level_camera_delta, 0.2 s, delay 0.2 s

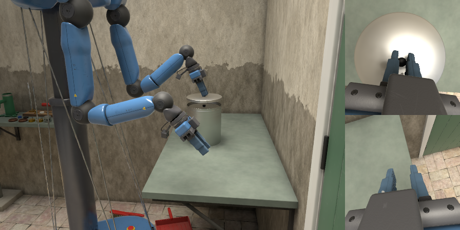R 103 413 982, 65 74 -17, -25 0 -97, 30. L 155 318 1479, 39 91 -10, -23 0 -97, 17. Base. Camera 584, -1 28 96, 100 3 0

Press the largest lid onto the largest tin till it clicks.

R500500500 L500518520501497500483 B500500500
